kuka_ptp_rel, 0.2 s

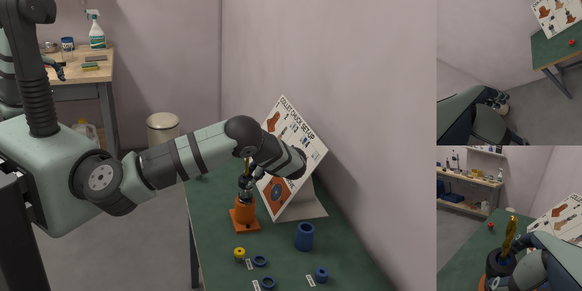R joints 123 39 1 78 -40 -48 -29, 514 -264 165, -37 44 -82, 77 63 0, 43, tips 12 10 105, 20 66 105, 6 66 105, -9 34 51. L joints 167 -8 -85 125 -66 -32 -32, 304 418 373, 0 0 -100, -100 0 0, 81, tips 13 10 103, 18 -89 104, 3 -89 105, -11 -90 102. Torso joints 815. Base. Camera -332 -832 895, 67 54 -51, 63 -77 1

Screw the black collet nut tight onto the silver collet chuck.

R: PTP_REL {A1 10.44, A2 0.96, A3 -6.82, A4 16.73, A5 8.06, A6 20.93, A7 2.80}
R: GRIP(28.3)
R: SET_ring({ring_x 0.0, ring_y 1.0, ring_z -1.7})
L: PTP_REL {A1 -0.12, A2 -0.05, A3 0.09, A4 0.09, A5 0.04, A6 0.15, A7 0.00}
